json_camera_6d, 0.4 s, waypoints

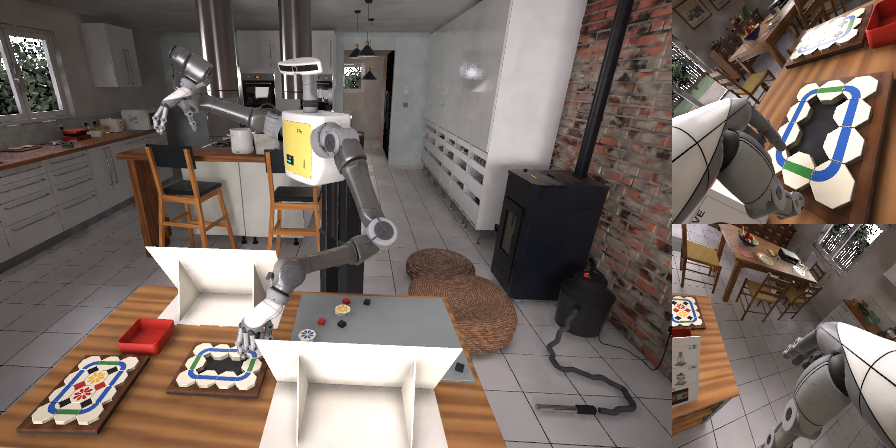R -572 -344 1299, -1 93 37, -80 22 -56, 104, tips 9 -10 133, 25 112 135, 7 113 135, -11 113 131. L -224 346 993, -5 95 32, 70 -19 69, 37, tips 13 -14 134, 16 -87 136, 7 -47 80, -11 -44 71. Base. Camera 1609, 1 -93 -37
{"right": {"position": [-0.572, -0.344, 1.299], "rotation": [0.601, 0.301, -0.741, -0.799, 0.219, -0.559], "gripper": 0.104, "thumb": [0.009, -0.010, 0.133], "index": [0.025, 0.112, 0.135], "middle": [0.007, 0.113, 0.135], "ring": [-0.011, 0.113, 0.131]}, "left": {"position": [-0.224, 0.346, 0.993], "rotation": [-0.714, -0.254, 0.653, 0.699, -0.193, 0.689], "gripper": 0.037, "thumb": [0.013, -0.014, 0.134], "index": [0.016, -0.087, 0.136], "middle": [0.007, -0.047, 0.080], "ring": [-0.011, -0.044, 0.071]}, "base": [0.000, 0.000, 0.000]}

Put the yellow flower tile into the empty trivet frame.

{"right": {"position": [-0.573, -0.343, 1.299], "rotation": [0.601, 0.301, -0.741, -0.799, 0.220, -0.559], "gripper": 0.104, "thumb": [0.009, -0.010, 0.133], "index": [0.025, 0.112, 0.135], "middle": [0.007, 0.113, 0.135], "ring": [-0.011, 0.113, 0.131]}, "left": {"position": [-0.117, 0.307, 1.092], "rotation": [-0.708, -0.266, 0.654, 0.705, -0.217, 0.675], "gripper": 0.037, "thumb": [0.013, -0.014, 0.134], "index": [0.016, -0.088, 0.136], "middle": [0.007, -0.047, 0.080], "ring": [-0.011, -0.044, 0.070]}, "base": [0.000, 0.000, 0.000]}
